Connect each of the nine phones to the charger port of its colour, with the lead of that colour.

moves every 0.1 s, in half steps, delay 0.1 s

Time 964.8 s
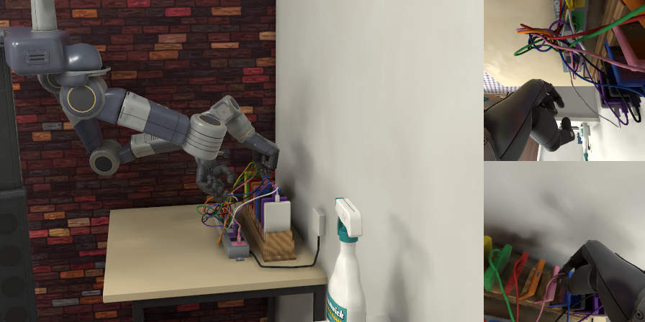C515 R516633718502600509600497502000t514539625i516552626m507545563r490543556l478542551e476584635 L490634689563501422531408524010t517471606i517435608m506457574r490459565l478461559e392625743

R497518496
R497520496
hold
R499522497
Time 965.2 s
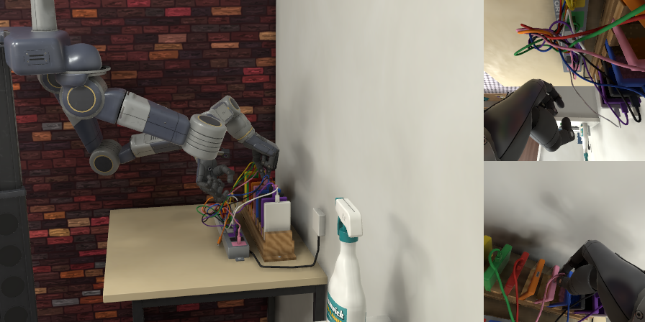C515 R516633718503600509600497502000t514539625i516552626m507545563r490543556l478542551e476585634 L490634689563501422531408524010t517471606i517435608m506457574r490459565l478461559e392625743

R499524497
hold
hold
hold
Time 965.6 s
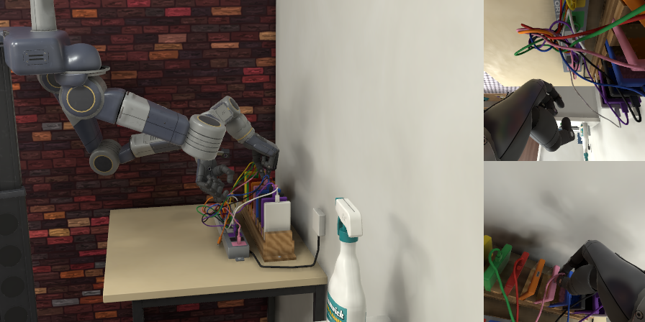C515 R516633718503600509600497502000t514539625i516552626m507545563r490543556l478542551e475585634 L490634689563501422531408524010t517471606i517435608m506457574r490459565l478461559e392625743

hold
hold
R499524497
R499526497
R496528498
